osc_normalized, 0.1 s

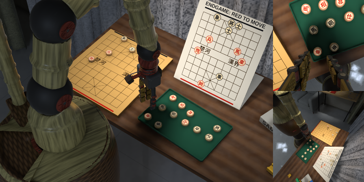R 427 122 111, 0 2 -100, -2 -100 -2, 40. Base. Camera -164 -852 1449, 32 58 -75, 86 -51 -3

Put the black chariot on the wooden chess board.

[0.011, -0.079, -0.084, -0.006, 0.003, 0.030, 0.40, 0.000, 0.000, 0.000]
